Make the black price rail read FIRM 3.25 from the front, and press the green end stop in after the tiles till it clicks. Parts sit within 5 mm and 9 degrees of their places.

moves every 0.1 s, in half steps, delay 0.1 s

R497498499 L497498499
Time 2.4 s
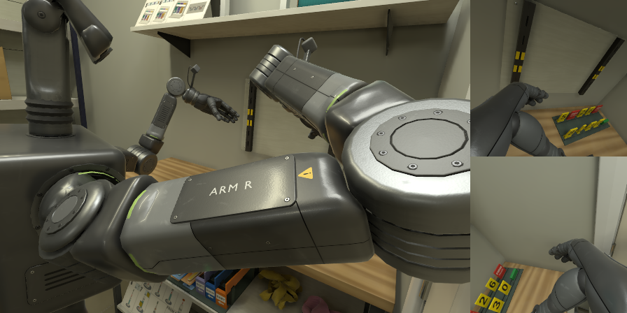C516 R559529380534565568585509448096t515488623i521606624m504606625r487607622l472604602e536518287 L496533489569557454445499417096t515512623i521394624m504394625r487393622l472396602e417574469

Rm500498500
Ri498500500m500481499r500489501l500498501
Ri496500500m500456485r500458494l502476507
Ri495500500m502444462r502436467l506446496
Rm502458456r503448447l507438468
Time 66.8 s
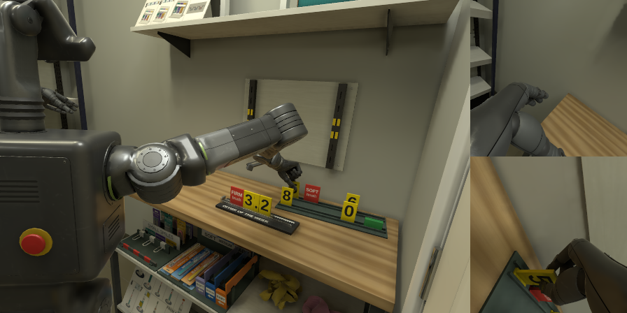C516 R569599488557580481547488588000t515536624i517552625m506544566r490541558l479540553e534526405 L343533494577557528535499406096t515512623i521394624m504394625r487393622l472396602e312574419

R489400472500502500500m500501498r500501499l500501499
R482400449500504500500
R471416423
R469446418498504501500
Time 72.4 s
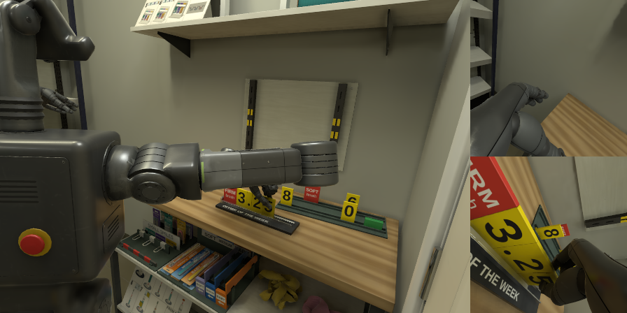C516 R537598442553581475557487581000t515536624i517552625m506545563r489543555l478542551e546540375 L343533494577557528535499406096t515512623i521394624m504394625r487393622l472396602e312574419

R496494500t501499500i500502500
R499464498t501498500i500502500
R504432498t501497500i500503500
R527406498502498504500t500492500i499511500m500499504r500498504l501499503
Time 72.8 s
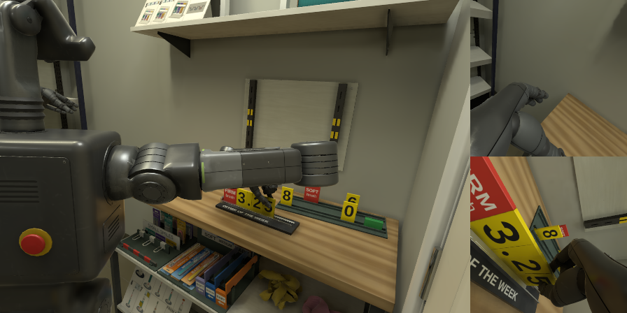C516 R537595443553581475557487581001t515534624i517555625m506545563r489543555l478542551e546540375 L343533494577557528535499406096t515512623i521394624m504394625r487393622l472396602e312574419

R552408494501496508500t500487500i499516500r500499504
R589430492503496512500t500491500m500499508r500498507l501498506
R612464489503496514500i499508500m500500505l500499503
R627486489504496516500m500500506r500500504
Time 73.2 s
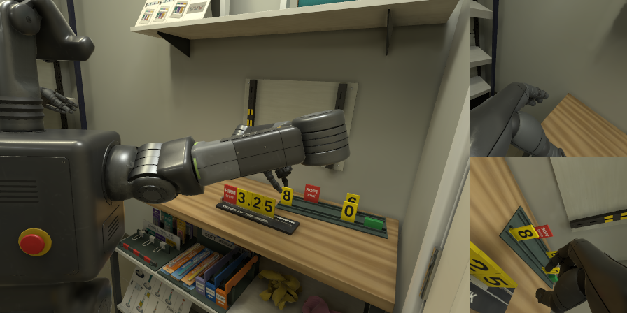C516 R548581442549584477556490582019t515522624i516570625m507544569r490541561l478540555e544524365 L343533494577557528535499406096t515512623i521394624m504394625r487393622l472396602e312574419

R629494489504494516500m500500502r500500502l500500502
R632496490506494515500m500500502r500500502
R632496490506494515500m500500502r500500502
R632496490506494515500l501500502
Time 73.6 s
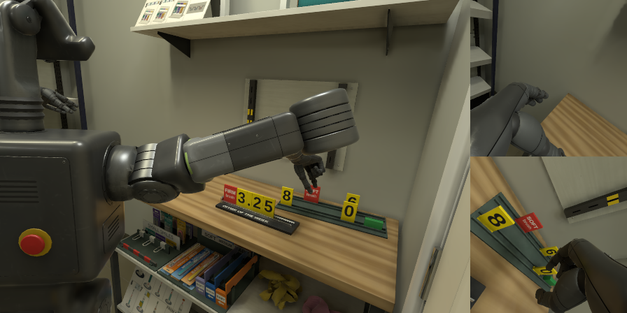C516 R573580440540589481554493584020t515522624i515572625m507544572r490541564l478540558e540516353 L343532494577557528535499406096t515512623i521394624m504394625r487393622l472396602e312574419

R630496491504492516500r500500501
R628498491504492516500
R628500491504492516500
R628504491505494513500
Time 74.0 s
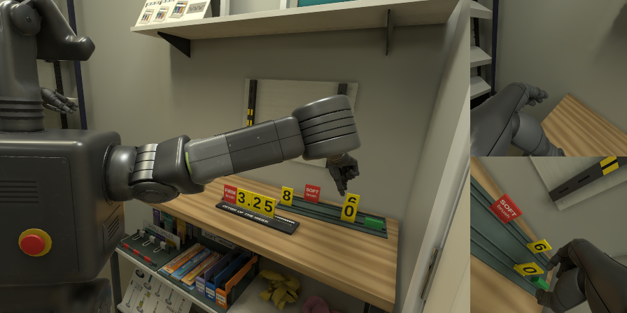C516 R598580438531594485551497586020t515522624i515572625m507544574r490541566l479539559e540518353 L343532494577557528535499406096t515512623i521394624m504394625r487393622l472396602e312574419

R626516492505494513500
R603548493503494512500
R576580495503494512500
R540592497501496508500
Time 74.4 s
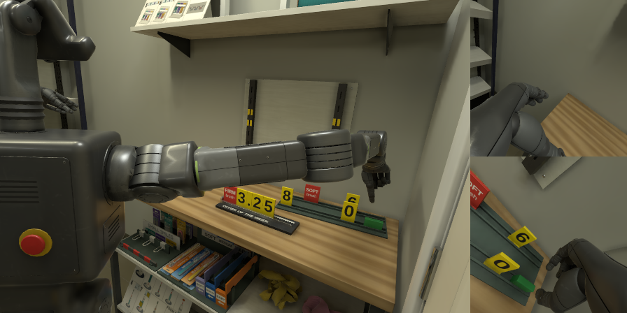C516 R620586436522597489548499588020t515522624i515572625m507544574r490541566l479539559e545532362 L343532494577557528535499406096t515512623i521394624m504394625r487393622l472396602e312574419

R517580500502498506500
R504546498501498502500
hold
hold
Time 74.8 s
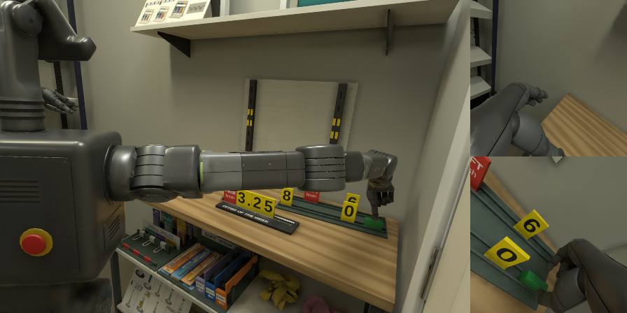C516 R624599436518598491546500589020t515522624i515572625m507544574r490541566l479539559e546541369 L343533494577557528535499406096t515512623i521394624m504394625r487393622l472396602e312574419

R496498500
hold
R497504499t500504500i500496500
R497514497
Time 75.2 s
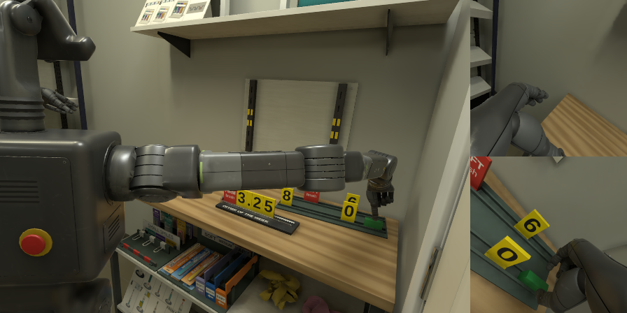C516 R624599436519598490546500589020t515522624i515572625m507544574r490541566l479539559e546541369 L343533494577557528535499406096t515512623i521394624m504394625r487393622l472396602e312574419

R497522497t500504500i500496500
R495526498t500503500i500496500
R497522499t500503500i500496500
R497514499t500503500i500495500
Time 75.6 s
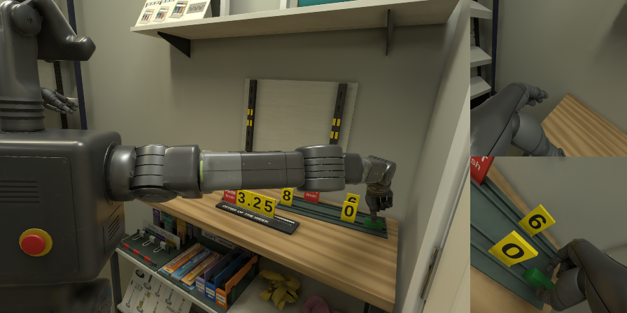C516 R623604436519598490546500589013t515527624i515567625m507544574r490541566l479539559e546541369 L343533494577557528535499406096t515512623i521394624m504394625r487393622l472396602e312574419

R498504501t499503500i500495500
R497500499t499503500i500495500
R497498499t500503500i501495500
Rt500504500i500495500
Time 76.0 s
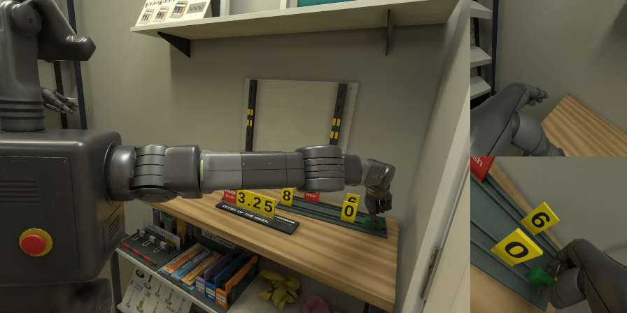C516 R623606436519598490546500589007t515530624i515561625m507544574r490541566l479539559e547542370 L343532494577557528535499406096t515512623i521394624m504394625r487393622l472396602e312574419

Rt500501500i500495500
Rt501509498i501491497m500500499r500500499
Rt502519493i503481492m500500497r500500497l500500498
R497492499t503528489i505474487
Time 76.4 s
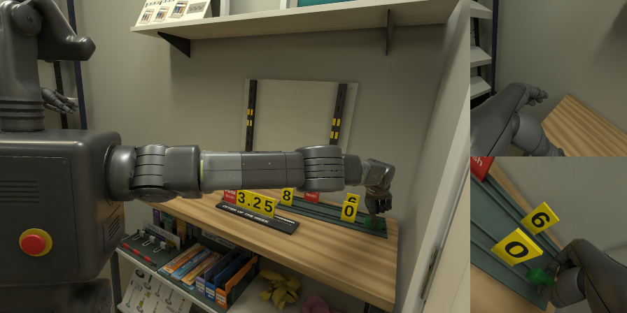C516 R623606436519598490546500589005t515531624i516558626m507544574r490541565l479539559e547542370 L343533494577557528535499406096t515512623i521394624m504394625r487393622l472396602e312574419

R497468499t503527489m500500497r500500497l501500497
R495438498t503528489i505474487m500500497r500500497
R487408499500502500500m500500497l501501498
R473394498m500500497r500500497l500500498
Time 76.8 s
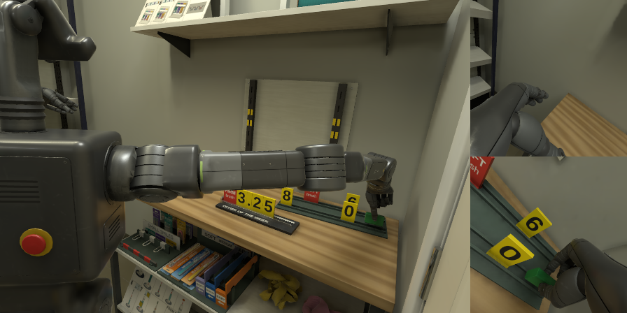C516 R623601436519598490546500589003t515533624i516557625m507544570r490541562l479540556e546540369 L343533494577557528535499406096t515512623i521394624m504394625r487393622l472396602e312574419

R447402498500504500500
R421424496m500500497r500501497l500500498
R397458496
R384482495501502502500t505527489m500500497r500501497l500501498
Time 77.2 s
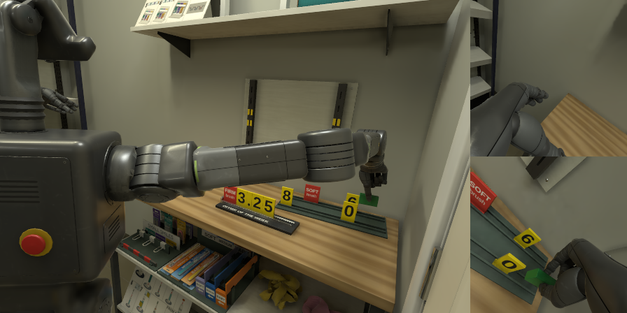C516 R615583436519598490548500588003t514533624i517557625m507544567r490541559l479540554e545531360 L343532494577557528535499406096t515512623i521394624m504394625r487393622l472396602e312574419

R379496495501504502500
R379500495m500501498r500501498l500501498
R380500497501504502500
R378500498501504502500
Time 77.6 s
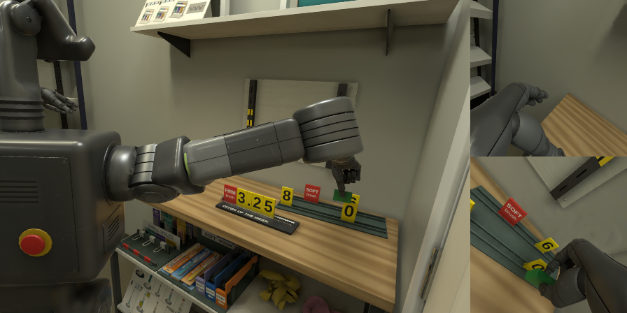C516 R593581435519598490550500587003t514533624i517557625m507544564r490542557l478541552e540519349 L343532494577557528535499406096t515512623i521394624m504394625r487393622l472396602e312574419

R378498498
R379498495499504503500e484476481
R382504496
R386514496500504500500
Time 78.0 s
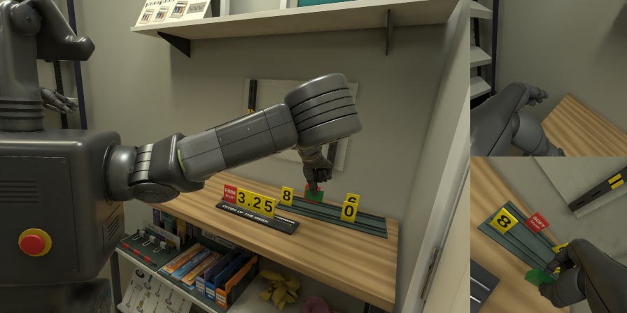C516 R567581435518598489552500585003t514533624i517557625m507545563r490542556l478541551e535511345 L343532494577557528535499406096t515512623i521394624m504394625r487393622l472396602e312574419

R402544499
R426570498500502500500t506528488m500500499r500501500l500501500
R456582498499502503500
R480572499
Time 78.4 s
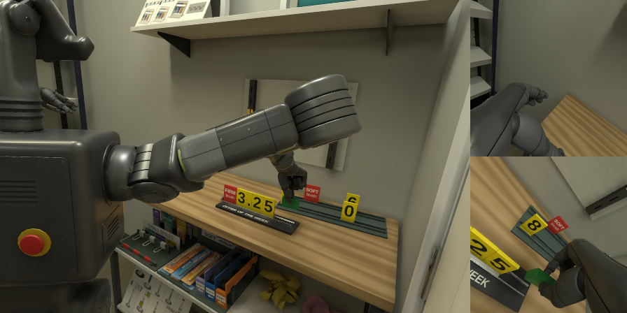C516 R550591434519598489553499585003t515533624i517557625m507545563r490543556l478542551e536512346 L343533494577557528535499406096t515512623i521394624m504394625r487393622l472396602e312574419

R493544499
hold
hold
hold
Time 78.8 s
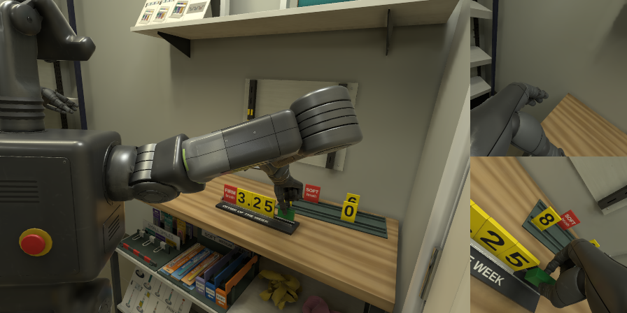C516 R549599434518598489554500584003t515533624i517557625m507545563r490543556l478542551e539515349 L343532494577557528535499406096t515512623i521394624m504394625r487393622l472396602e312574419

hold
hold
R494506502503506501500
R491514504504510500500
R487520505504508500500
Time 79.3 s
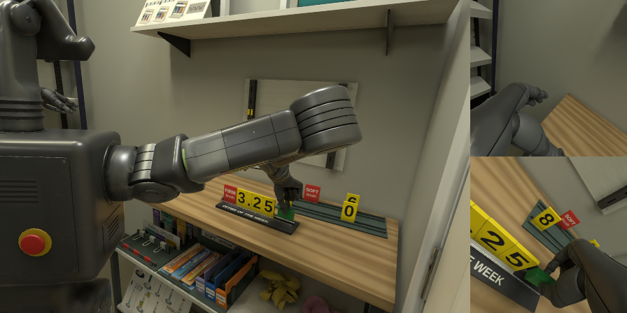C516 R549599434517598489555500584003t515533624i517557625m507545563r490543556l478542551e539516349 L343532494577557528535499406096t515512623i521394624m504394625r487393622l472396602e312574419

R491516504
R493514503
R496512502
R497514499
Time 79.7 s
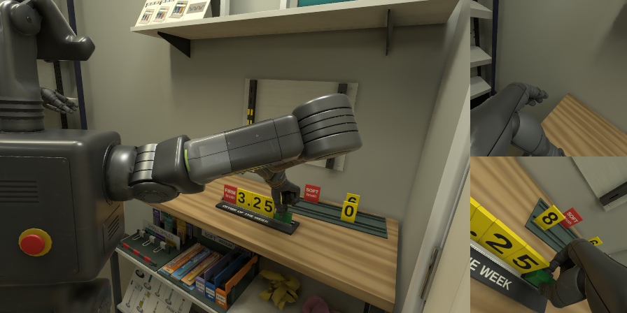C516 R547603436517598491558498582003t515533624i517557625m507545563r490543556l478542551e540518351 L343533494577557528535499406096t515512623i521394624m504394625r487393622l472396602e312574419

R497514499
R497516499
R499522498
R500524500
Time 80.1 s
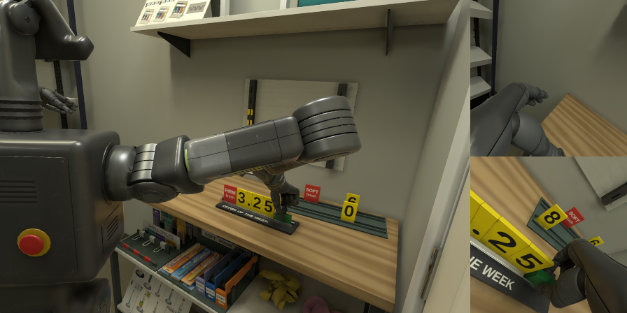C516 R547604436517598491557497582003t515533624i516557625m507545563r490543556l478542551e541519352 L343532494578556528535499406096t515512623i521394624m504394625r487393622l472396602e312574419

R500526500t504526489i505473487
R502526499
hold
R501524497
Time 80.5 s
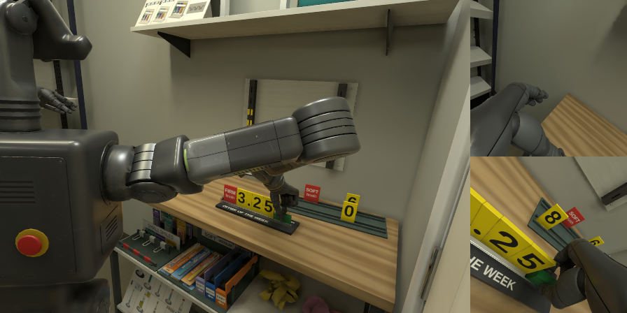C516 R547605436518598492557497582003t514533623i516557625m507545563r490543556l478542551e541520353 L342532493578556528535499406096t515512623i521394624m504394625r487393622l472396602e312574419

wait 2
R499512498t504523492i504478490
R499504498t503519494i503481492
R500496500t503517495i503483493
R499490498t503515495i503485494
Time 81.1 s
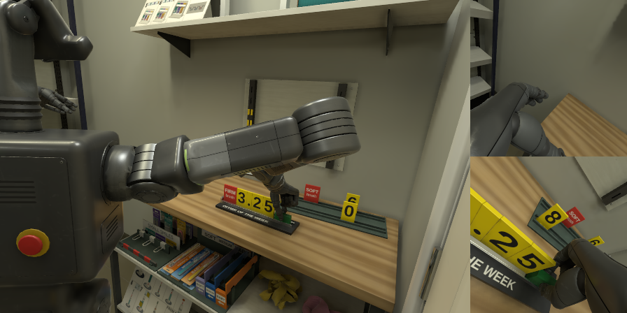C516 R547605436517598491558497582003t514533624i516557625m507545563r490543556l478542551e541520352 L343533494578556528535499406096t515512623i521394624m504394625r487393622l472396602e312574419

R497490499500500500500t503515496i503486495
Rt502514496i502487495
Rt501513496
Rt501513496i501488496
hold
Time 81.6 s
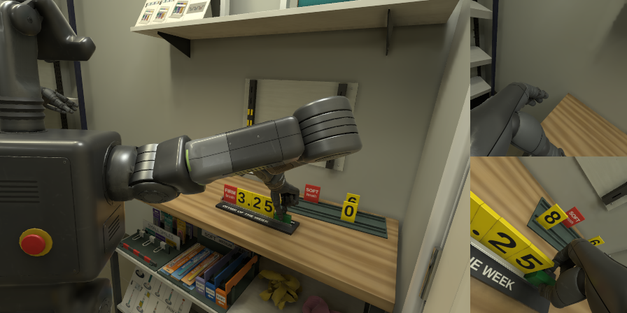C516 R547604436517598491558498582004t514532624i516558625m507545563r490543556l478542551e541519352 L343532494577557528535499406096t515512623i521394624m504394625r487393622l472396602e312574419

R497494499t501506498i501494498
R497498499t501500500i500499500
Rt500499500i500501500
R497500499t500499500i500501500
R499486498t500498500i500502499
R499464498t500497500i499502499
R499432498t500492500i499510500m500499504r500498503l501498502
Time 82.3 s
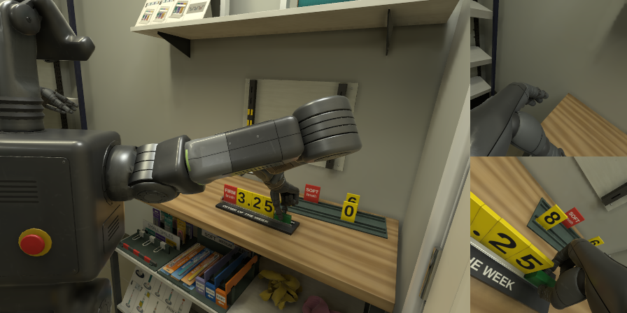C516 R547603436517598491558498582008t514529624i516560625m507545563r490543556l478542551e541519352 L343533494577557528535499406096t515512623i521394624m504394625r487393622l472396602e312574419

R497408499t501488500i500515500r500497504l500499502
R498392496498500496500t501485500i500517500m500499508r500499505l500499504
R498388490497500488500t501490500i500512500r500499503l500499503
R501398471494500479500t500495500m499500506l501497504e471464464
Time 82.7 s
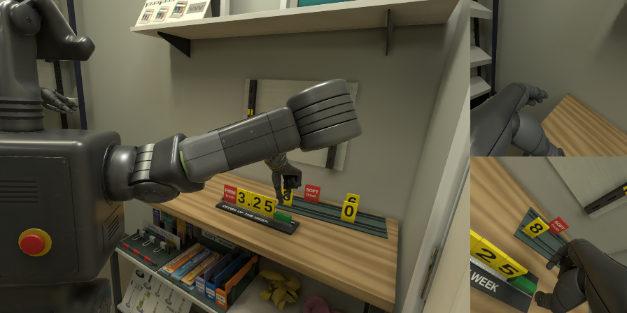C516 R547586435518598490558497582029t515516624i515576625m507543569r490541560l478541554e537513347 L343532494577557528535499406096t515512623i521394624m504394625r487393622l472396602e312574419

R503420449491500471500m499500504r500500502l501498503
R510442429489500468500r500500502l501500504
R513462415489498463500r500500502e465492430
R515476414490498465500r500500502l500500502e477522423
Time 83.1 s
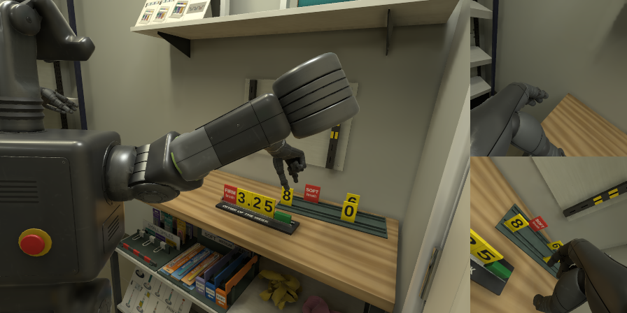C516 R549571425536592485556491582034t515513624i515580625m506543574r490540563l479539558e530505339 L343533494577557528535499406096t515512623i521394624m504394625r487393622l472396602e312574419

R512486424491498473500r500500502l500500501e486540428
R511492446493500483500r500500502e488528449
R504496472e494516474
hold
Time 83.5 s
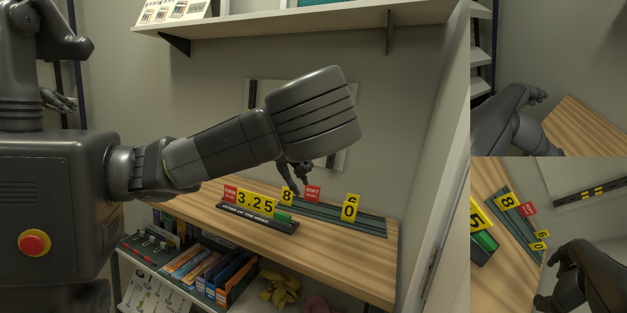C516 R552568412551584481553486583034t515513624i515580625m506543574r490540565l479539560e526510325 L343532494577557528535499406096t515512623i521394624m504394625r487393622l472396602e312574419

hold
hold
hold
hold
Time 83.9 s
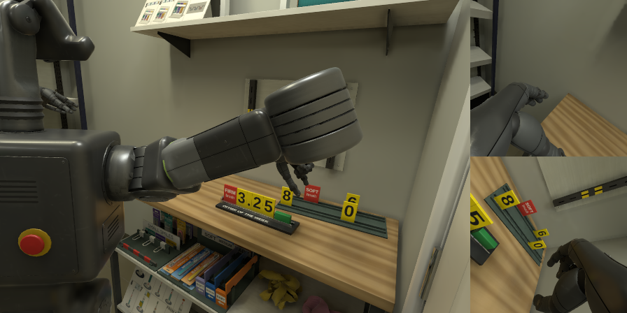C516 R552569412551584481554486583034t515513624i515580625m506543574r490540566l479539560e526511324 L343532494577557528535499406096t515512623i521394624m504394625r487393622l472396602e312574419

hold
hold
hold
hold
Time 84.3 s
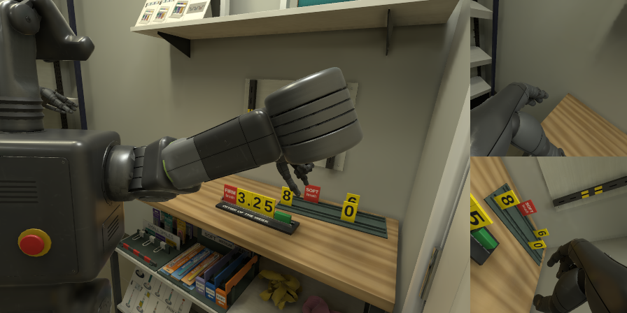C516 R552569412551584481554486583034t515513624i515580625m506543574r490540566l479539560e526511325 L343532494577557528535499406096t515512623i521394624m504394625r487393622l472396602e312574419

hold
hold
hold
hold
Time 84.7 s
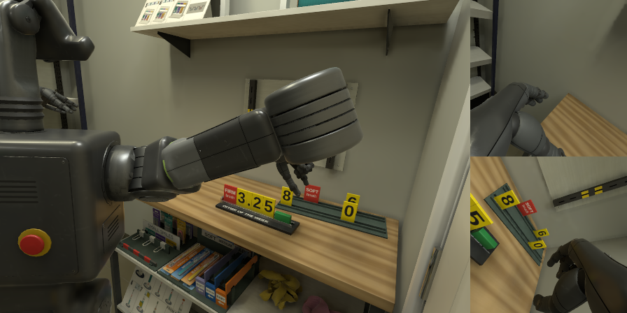C516 R552569412551584481554486583034t515513624i515580625m506543574r490540566l479539560e526511325 L343532494577557528535499406096t515512623i521394624m504394625r487393622l472396602e312574419

done
